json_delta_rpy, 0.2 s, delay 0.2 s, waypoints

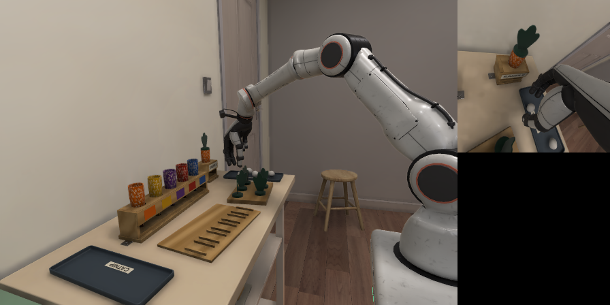R 704 -390 842, -8 8 -99, 76 -64 -12, 58, tips 21 27 176, 34 106 178, 9 106 178, -14 57 93, -30 56 85. Base. Camera 227 621 1103, 44 -88 -19, -90 -44 -4

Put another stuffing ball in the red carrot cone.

{"arm": {"position": {"x": -6.3, "y": -22.8, "z": -9.3}, "rotation": {"roll": -0.6, "pitch": -0.6, "yaw": -0.4}, "grip": 0.42, "index": {"index_x": 0.0, "index_y": -0.1, "index_z": 0.2}, "middle": {"middle_x": 0.0, "middle_y": 0.1, "middle_z": 0.0}, "ring": {"ring_x": -0.1, "ring_y": 0.3, "ring_z": -0.3}, "little": {"little_x": 0.4, "little_y": 0.5, "little_z": -0.6}}, "base": {"forward": -0.2, "left": 0.0, "turn_left": 0.0}}
